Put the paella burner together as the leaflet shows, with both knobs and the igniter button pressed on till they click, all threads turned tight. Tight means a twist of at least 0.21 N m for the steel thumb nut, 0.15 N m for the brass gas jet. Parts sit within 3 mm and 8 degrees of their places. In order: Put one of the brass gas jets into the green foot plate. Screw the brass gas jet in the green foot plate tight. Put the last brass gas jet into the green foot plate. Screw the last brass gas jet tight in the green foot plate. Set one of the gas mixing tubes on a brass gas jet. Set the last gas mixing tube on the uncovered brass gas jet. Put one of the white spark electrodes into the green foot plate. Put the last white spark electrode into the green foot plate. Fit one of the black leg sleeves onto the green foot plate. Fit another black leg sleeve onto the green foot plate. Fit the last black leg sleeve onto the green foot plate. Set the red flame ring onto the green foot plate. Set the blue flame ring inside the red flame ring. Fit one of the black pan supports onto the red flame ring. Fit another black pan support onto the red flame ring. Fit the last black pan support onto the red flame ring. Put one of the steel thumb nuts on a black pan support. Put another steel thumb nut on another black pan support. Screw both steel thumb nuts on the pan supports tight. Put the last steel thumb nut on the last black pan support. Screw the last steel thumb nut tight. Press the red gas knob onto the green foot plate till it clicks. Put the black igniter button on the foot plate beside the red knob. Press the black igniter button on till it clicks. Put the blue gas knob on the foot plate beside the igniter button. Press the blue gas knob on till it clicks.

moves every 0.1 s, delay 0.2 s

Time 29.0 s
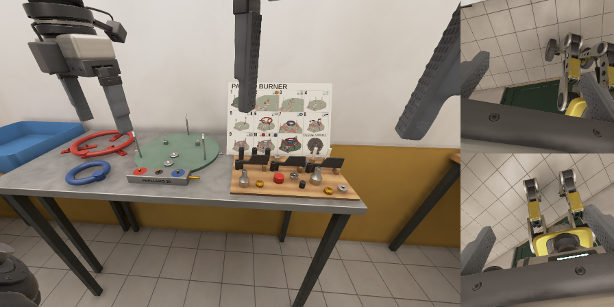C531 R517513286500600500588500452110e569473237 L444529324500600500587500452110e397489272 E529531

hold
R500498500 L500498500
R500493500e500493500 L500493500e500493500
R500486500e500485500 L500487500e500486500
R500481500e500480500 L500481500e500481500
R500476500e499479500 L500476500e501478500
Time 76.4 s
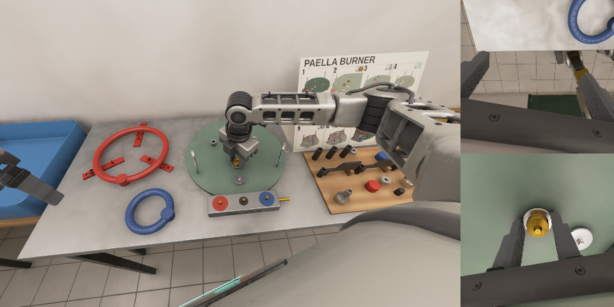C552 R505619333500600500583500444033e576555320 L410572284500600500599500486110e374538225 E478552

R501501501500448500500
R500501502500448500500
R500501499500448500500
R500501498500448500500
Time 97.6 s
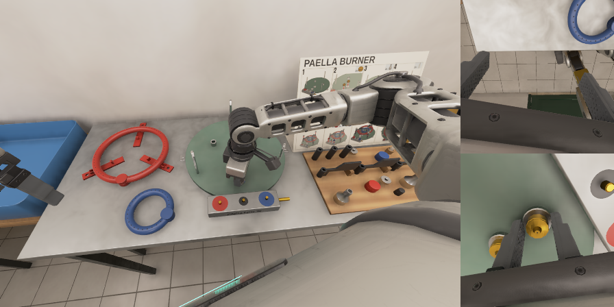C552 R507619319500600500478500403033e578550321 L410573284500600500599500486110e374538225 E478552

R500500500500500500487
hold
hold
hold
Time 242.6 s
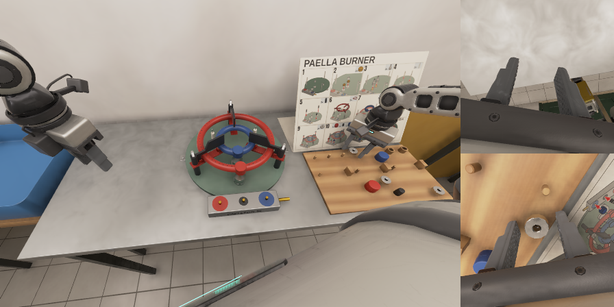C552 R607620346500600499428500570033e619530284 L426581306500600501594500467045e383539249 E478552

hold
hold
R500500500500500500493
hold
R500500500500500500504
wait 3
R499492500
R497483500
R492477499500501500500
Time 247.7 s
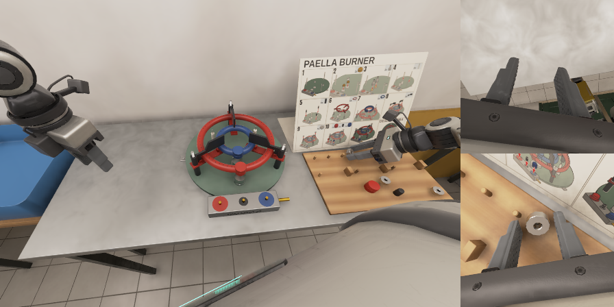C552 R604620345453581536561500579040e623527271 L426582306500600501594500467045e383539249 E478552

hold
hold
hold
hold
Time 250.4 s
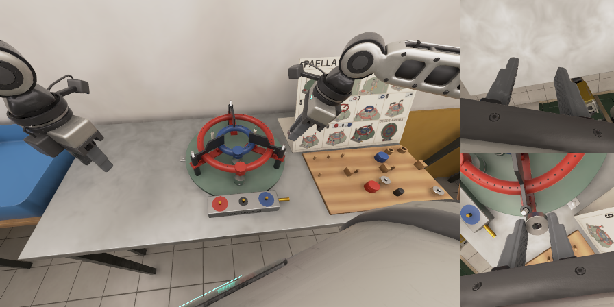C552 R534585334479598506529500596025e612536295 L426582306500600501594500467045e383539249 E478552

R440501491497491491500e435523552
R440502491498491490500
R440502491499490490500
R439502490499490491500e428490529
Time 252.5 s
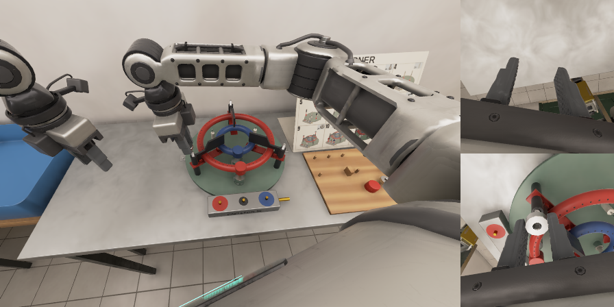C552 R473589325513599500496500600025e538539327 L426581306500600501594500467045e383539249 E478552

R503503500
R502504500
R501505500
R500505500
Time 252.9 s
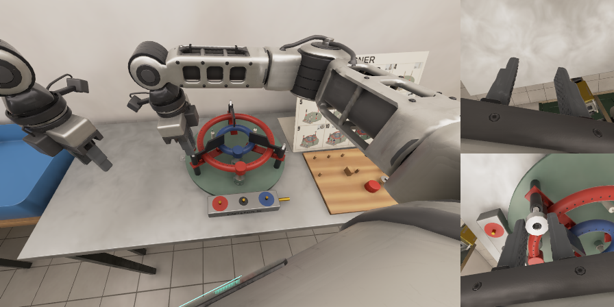C552 R474591325513599500496500600025e539540327 L426581306500600501594500467045e383539249 E478552

R500505500
R500506500
R500505500
R500505500
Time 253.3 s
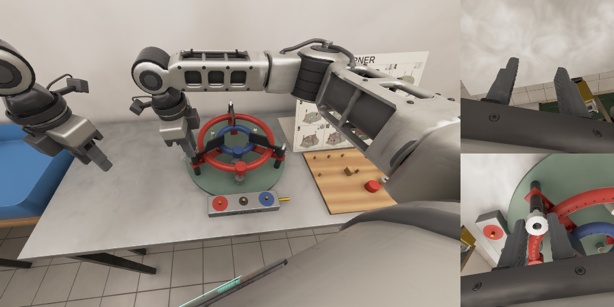C552 R474593325513599500496500600025e539541327 L426581306500600501594500467045e383539249 E478552

R500505500
hold
hold
R500501500500500499512
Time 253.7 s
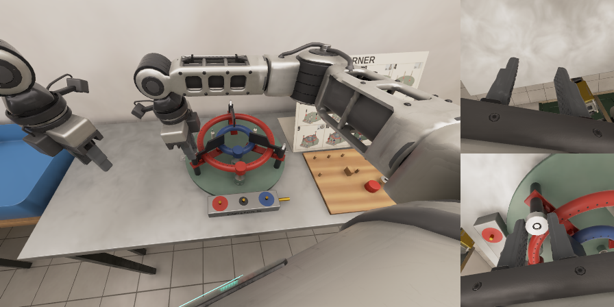C552 R474595325513599500496500600025e539542327 L426581306500600501594500467045e383539249 E478552

hold
R500501500
hold
hold
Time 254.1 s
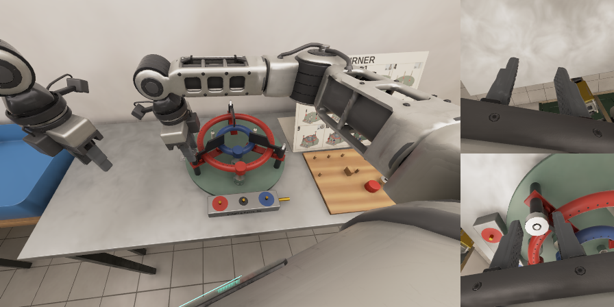C552 R474595325514599500496500600037e539542327 L426581306500600501594500467045e383539249 E478552

hold
hold
hold
R501500500
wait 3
R500491500
R502482500500500500507
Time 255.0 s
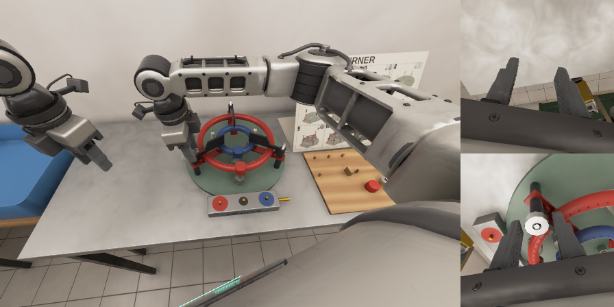C552 R475595325514599500496500600037e539542327 L426581306500600501594500467045e383539249 E478552

R510477498500498501500e511484504
R520477495500496501500e522478505
R533483492500493501500e534482504
R543491490499491501500
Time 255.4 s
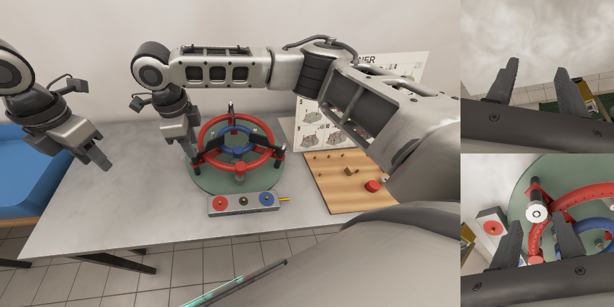C552 R479586324513599501493500600037e544535328 L426581306500600501594500467045e383539249 E478552

R550501491499490501500
R554508492499489501500
R557511492499488501500
R558511493499488501500
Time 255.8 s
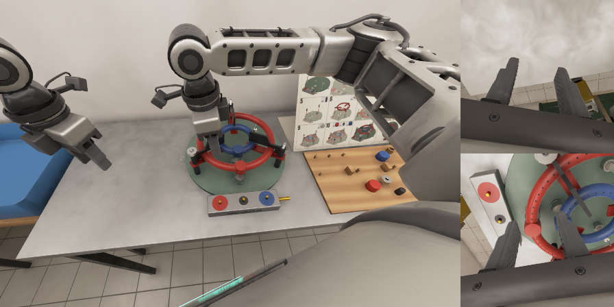C552 R500585320511599502478500598044e566534327 L426580306500600501594500467045e383538249 E478552

R559512495499488501500
R559512497500487501500
R559511497499488501500
R559511498499488501500
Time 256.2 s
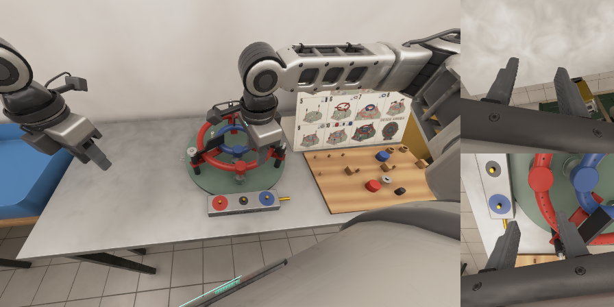C552 R523589318508600503462500593044e594535315 L426580306500600501594500467045e383538249 E478552

R559511500499488501500
R559511500499488501500
R559511501499488501500
R560511501499488501500
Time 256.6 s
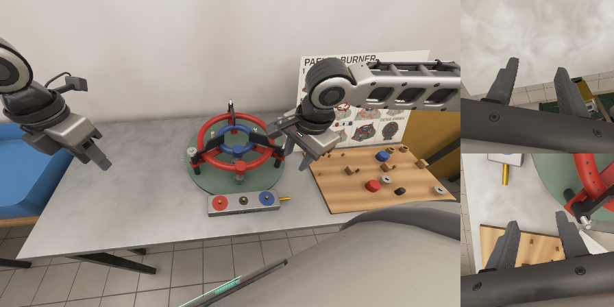C552 R549594317505600503446500584044e616531290 L426580306500600501594500467045e383538249 E478552

R560511501499487501500
R559511502499487501500
R559511502499487501500
R559511501499488501500
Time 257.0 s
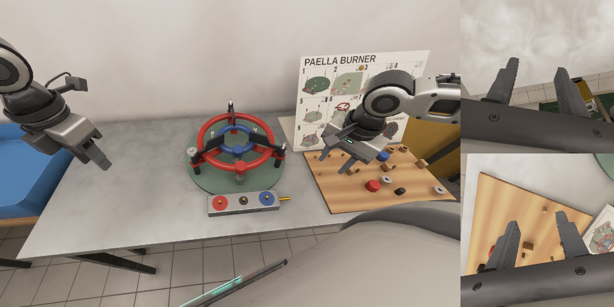C552 R578600318502600502429500571044e624524266 L426580306500600501594500467045e383538249 E478552

R559511500499488500500e502493474
R558512499499487500500e501497481
R555515499499488501500e500497491
R549519498499489501500e500501498
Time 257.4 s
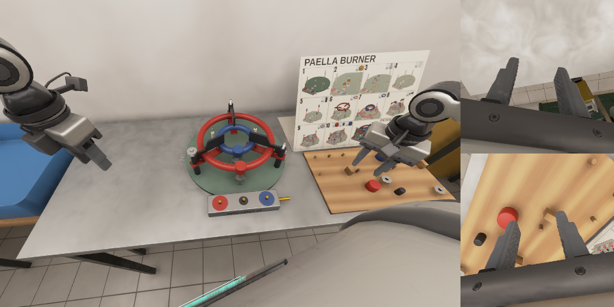C552 R601605318501600500419500559044e624521255 L426581306500600501594500467045e383539249 E478552

R533520499500492500500
R516518500500496499500
R506511500
hold
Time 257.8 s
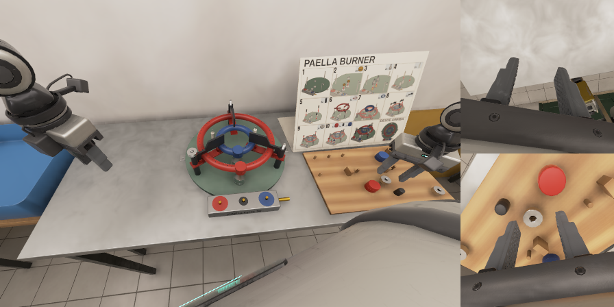C552 R619614317500600499412500547044e624521256 L426581306500600501594500467045e383539249 E478552

hold
R499500500
R499501500
R499507500
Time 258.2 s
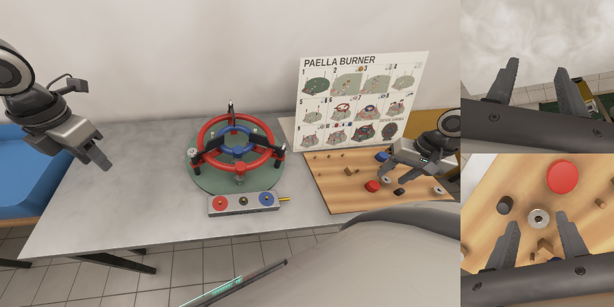C552 R620615317500600499412500547044e625522256 L426581306500600501594500467045e383539249 E478552

R498513500
R499513500
R500508500
R500503500
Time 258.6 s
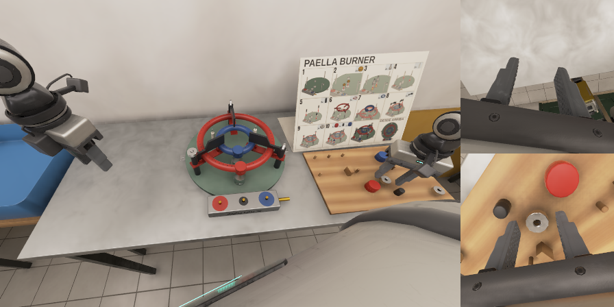C552 R619619317500600499412500547044e624522259 L426581306500600501594500467045e383539249 E478552

R500501500
hold
R500500500500500500477
hold
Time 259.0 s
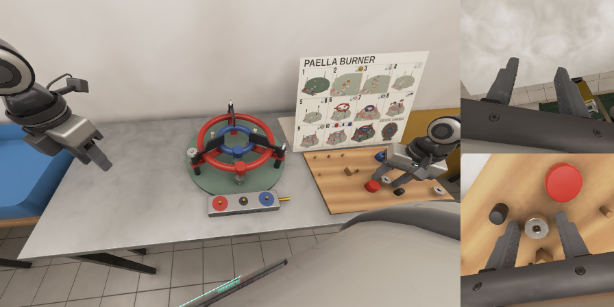C552 R619620317500600499412500547044e624523259 L426581306500600501594500467045e383539249 E478552

hold
hold
hold
R500500500500500500493
R500500500500500500504
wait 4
R500492500 L506499502500493500500
R500484500 L513498505500483500500
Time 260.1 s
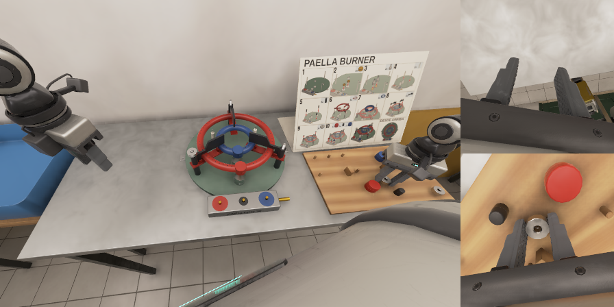C552 R619620317500600499412500547026e624523259 L426581306500600501595500468045e383539249 E478552

R498479500500498500500 L521499509500473500500
R492477501500496500500 L528502511500464500500
R477476504500489500500e500499494 L535505513500455500500
R461476506500480500500e500502501 L539506515500450499500
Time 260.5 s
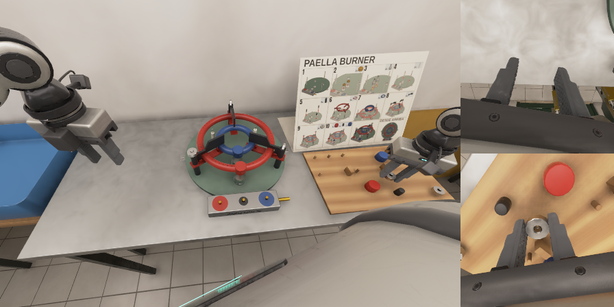C552 R618612317500600500410500544026e624520255 L434581310500600501600500505045e387540257 E478552

R450479508500475501500e500503510 L539506516500448499500
R445482509500473501500e499505520 L539507516501448500500
R443484509500471500500e498507527 L540507515501448500500
R443485509500471500500e497510531 L540507515500448499500
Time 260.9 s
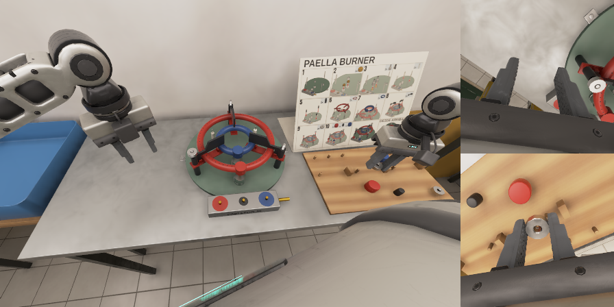C552 R597602321500600500401500510026e624522259 L452584317500600500568500573045e399543269 E478552

R443485509500471501500 L539507515500449499500
R443484509500471501500 L536508515501452500500
R443484509499472500500 L529509511501462500500e525503512
R444485509499472500500 L519509507501474499500e517504507
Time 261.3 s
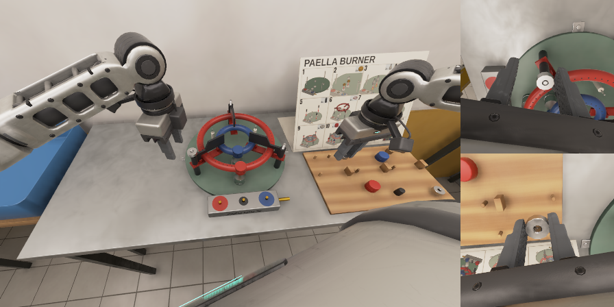C552 R569594325500600500408500461026e622526274 L470588324499600500491500600045e414546278 E478552

R445486509500472501500 L509506504500487499500e508503503
R448488508500474501500 Le503501501
R459493507500480500500 L500500500501500500500
R473498504500487500500
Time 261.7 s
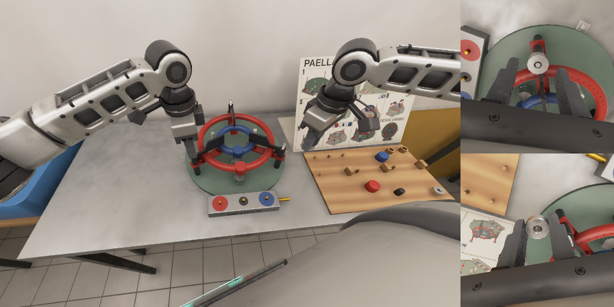C552 R548589328500600499428500430026e612532296 L474590325500600500474500597045e419547280 E478552

R487500502500493501500
L500499500
hold
hold
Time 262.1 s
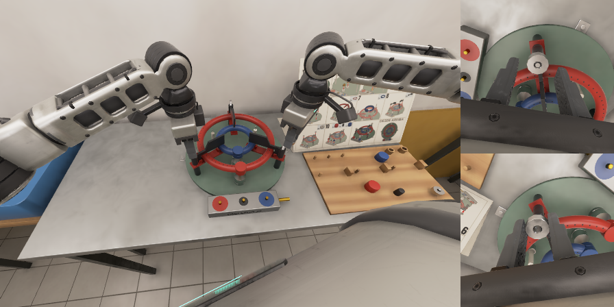C552 R541589330500600499438499421026e607534302 L474590325500600501474499597045e419548280 E478552

R500501500
R498502501
R497503502501500500500
R497504503
R497504502
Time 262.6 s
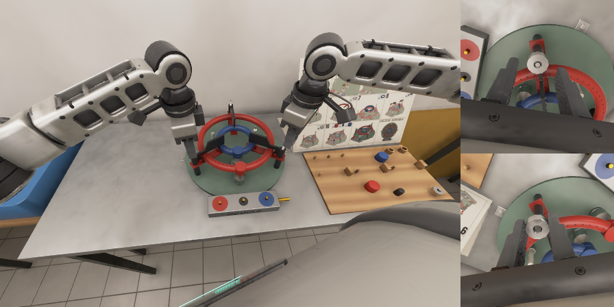C552 R540589330500600499438500422026e607534303 L474590325500600501475499597045e419547280 E478552

R497503502
R497503502
R498504502
R500505501
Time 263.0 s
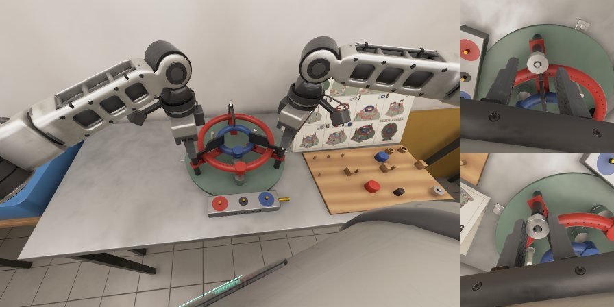C552 R539591331500600500438500422026e606535304 L474590325500600501475499597045e419547280 E478552

R501505500
R500504500
R500504500
R500504500
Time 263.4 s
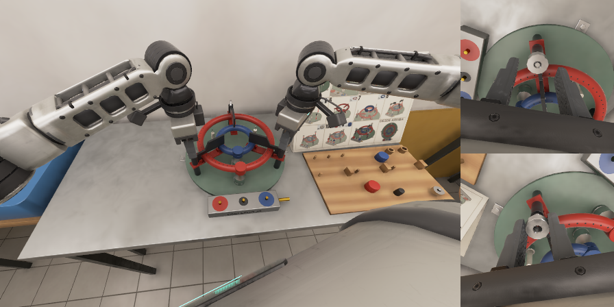C552 R539593331500600500438500422026e605536304 L474590325500600501475499597045e419547280 E478552

R500504500
R500504500
R500505500
R500504500
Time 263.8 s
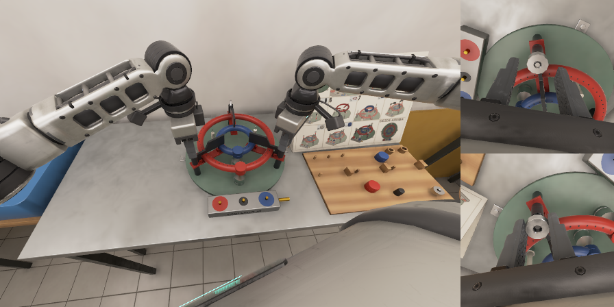C552 R539595331500600500438500422026e605536304 L474590325500600501475499597045e419547280 E478552

R500502500
hold
hold
L500508501499500500500
L499515501
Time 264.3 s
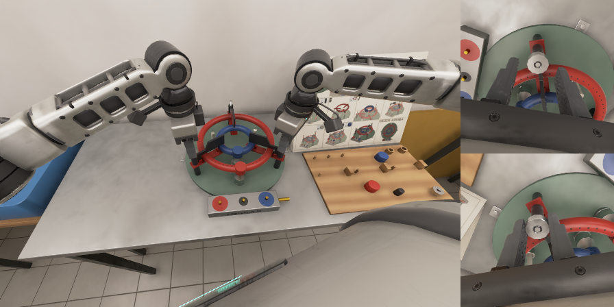C552 R539596332500600500438500422026e605536304 L474590325500600501475499597045e419547280 E478552

L499514500499500500500
L499509500
hold
hold
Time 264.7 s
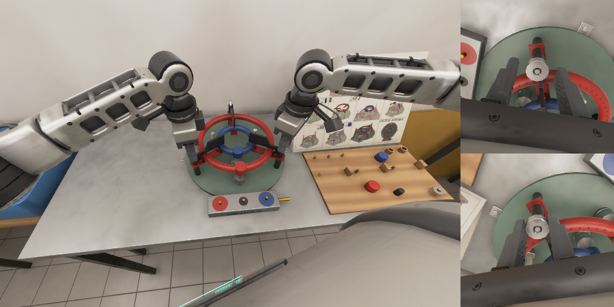C552 R539596332500600500438500422026e605536304 L474595325500600500475500597045e419550279 E478552

L500500500500500500477
hold
hold
hold
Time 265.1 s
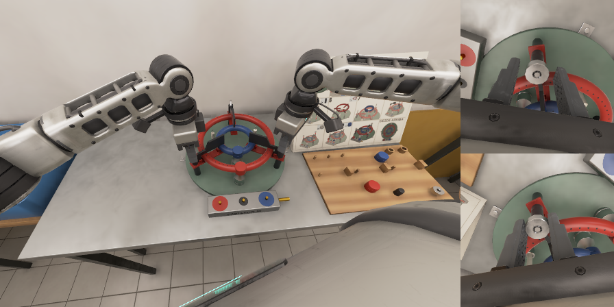C552 R539596332500600500438500422026e605536304 L474596325500600500475500597027e419550279 E478552

L500500500500500500493
L500500500500500500504
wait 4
R500503500500523500500 L500501500500522500500
R500503500500545500500 L500501500500545500500
R500503500500553500500e499499501 L500501500500553500500
R500503500500554500500 L500501500500553500500
